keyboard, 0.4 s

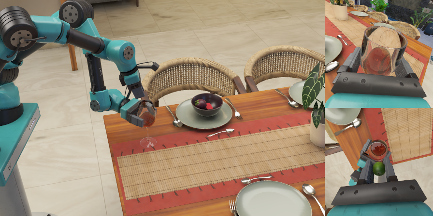R -120 906 1445, 28 96 3, 11 0 -99, 28. L -95 1028 1449, 83 11 -55, -56 0 -83, 82. Camera 1163, -2 56 83, 100 3 0

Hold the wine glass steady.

R> x1 L> x6
